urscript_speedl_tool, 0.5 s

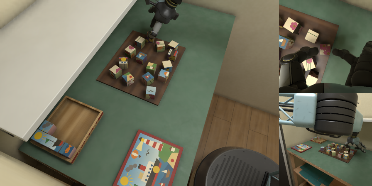R 65 665 801, -42 90 10, 18 -2 98, 40, tips 0 -33 158, 30 123 158, 0 31 160, -30 119 162. Camera 738, 1 84 54, 100 -1 0

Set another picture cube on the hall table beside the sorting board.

speedl(in_tool([-0.002, 0.003, 0.002, 0.00, 0.00, 0.00]), a=5)
rq_move(188)
set_thumb([0.000, 0.000, 0.000])
set_index([0.000, 0.000, 0.000])
set_middle([0.000, 0.000, 0.000])
set_ring([0.000, 0.000, 0.000])
